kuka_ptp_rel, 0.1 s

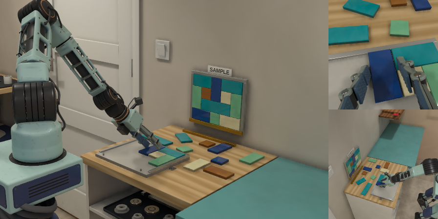R joints -58 52 -42 123 0 -17 -146, 580 99 45, 66 -16 -73, -2 -98 20, 54. Torso joints 377. Base. Camera -573 -982 640, 72 63 -28, 66 -75 2

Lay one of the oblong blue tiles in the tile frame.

PTP_REL {A1 -0.59, A2 0.46, A3 -0.44, A4 0.00, A5 0.32, A6 -0.01, A7 -0.04}
